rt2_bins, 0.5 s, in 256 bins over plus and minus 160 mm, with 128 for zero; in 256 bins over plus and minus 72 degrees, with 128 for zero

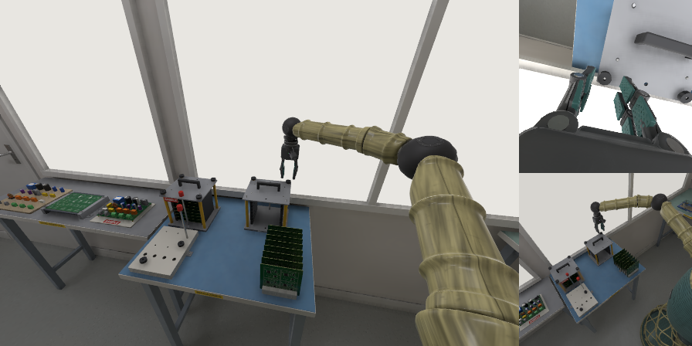R 910 -383 1094, 0 0 -100, 48 88 0, 44. Base. Camera 138 -25 1554, 85 -23 -48, -26 -97 0

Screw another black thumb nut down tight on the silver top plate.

0 124 128 113 128 128 128 155 128 128 128
